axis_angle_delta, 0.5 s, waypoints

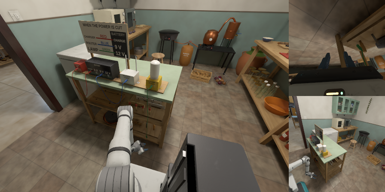R 70 -438 282, -47 -51 -72, 65 -75 12, 45. Base. Head -75 40. Camera -54 68 1369, 20 -74 -64, -97 -26 0

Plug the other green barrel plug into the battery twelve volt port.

position: 5.8 -5.2 -1.6; rotation: 0.09 0.33 0.94 22.1
base: 0.0 0.0 0.0
head: 0.2 0.0
